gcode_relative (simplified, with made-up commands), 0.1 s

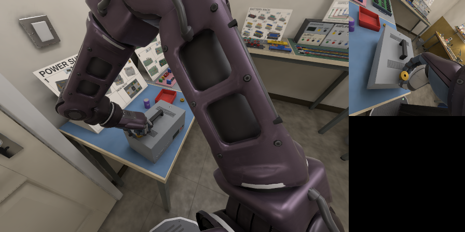R 408 -78 129, 0 0 -100, -9 -100 0, 26, tips 12 20 104, 20 58 105, 5 59 105, -8 34 55, -18 33 50. Base. Head -31 46. Camera 120 -42 482, 60 -36 -72, -51 -86 0

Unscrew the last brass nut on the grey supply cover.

G91 G1 X0.0 Y0.0 Z0.0 A0.0 B0.0 C0.2 S16.8
M100 (thumb) -0.1 2.5 0.0
M100 (index) 0.0 -3.0 0.0
M100 (middle) 0.0 -1.9 0.0
